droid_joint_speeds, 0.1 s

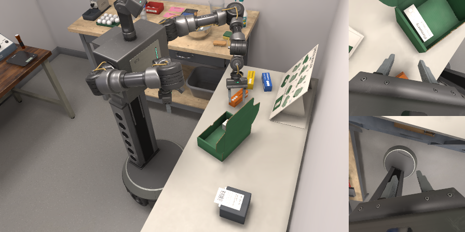R joints 106 -14 -104 138 -66 -2 21, 247 -8 142, 0 0 -100, 62 -79 0, 50. L joints 97 52 -112 115 -48 -6 -86, 518 256 117, 24 -34 -91, -82 -57 0, 64. Torso joints 793. Base. Camera 1085 -848 1292, -48 50 -72, 79 61 -11

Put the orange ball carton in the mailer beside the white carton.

[0.00, 0.00, 0.00, 0.00, 0.00, 0.00, 0.00, 0.54, 0.11, 0.24, -0.14, -0.16, 0.00, 0.53, -0.99, 0.42, 0.001, 0.000, 0.000, 0.00]
